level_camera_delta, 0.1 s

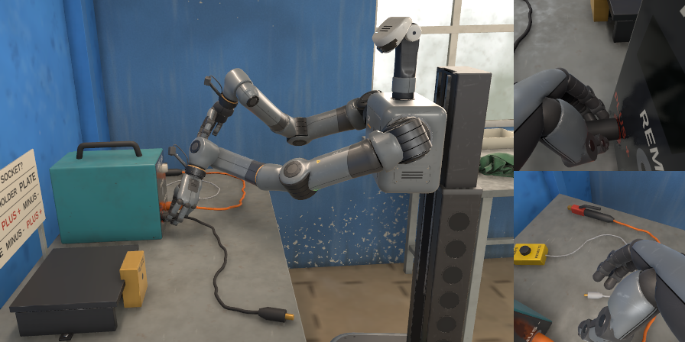R -188 373 1523, -47 81 -36, -19 30 93, 54, tips 17 11 124, 27 82 125, 6 82 125, -13 40 66. L -278 567 1320, -59 80 14, -22 -32 92, 18, tips 10 -31 122, 25 -64 125, 6 -68 124, -14 -43 56. Base. Camera 631, -1 31 95, 100 2 0

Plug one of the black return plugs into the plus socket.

R496503501500500499501t499499500m500501500r500500500 L489501504500502501486t515452471i498529487m500528487r500500500 B500500500
